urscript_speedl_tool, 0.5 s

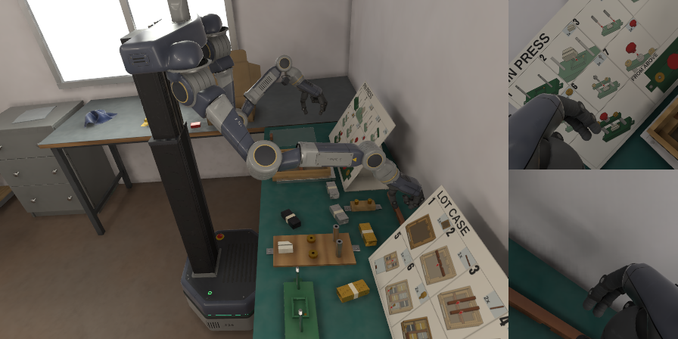R 389 713 770, 4 100 0, 100 -4 -6, 28, tips 15 25 125, 24 68 125, 6 68 126, -10 40 66, -22 39 59. L 186 601 1277, 4 100 -2, -95 4 31, 47, tips 15 -16 124, 24 -78 125, 7 -78 126, -10 -40 66, -22 -39 59. Base. Camera 782, -7 56 82, 99 12 0

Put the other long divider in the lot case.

speedl(in_tool([0.001, 0.000, 0.006, 0.00, 0.00, 0.01]), a=5) # right
rq_move(180) # right
set_thumb([0.000, 0.000, 0.000]) # right
set_index([0.000, 0.000, 0.000]) # right
set_middle([0.000, 0.000, 0.000]) # right
set_ring([0.000, 0.000, 0.000]) # right
set_little([0.000, 0.000, 0.000]) # right
speedl(in_tool([0.000, 0.000, 0.000, 0.00, 0.00, 0.00]), a=5) # left
rq_move(129) # left
set_thumb([0.000, 0.000, 0.000]) # left
set_index([0.000, 0.000, 0.000]) # left
set_middle([0.000, 0.000, 0.000]) # left
set_ring([0.000, 0.000, 0.000]) # left
set_little([0.000, 0.000, 0.000]) # left
set_base([0.000, 0.000, 0.000])
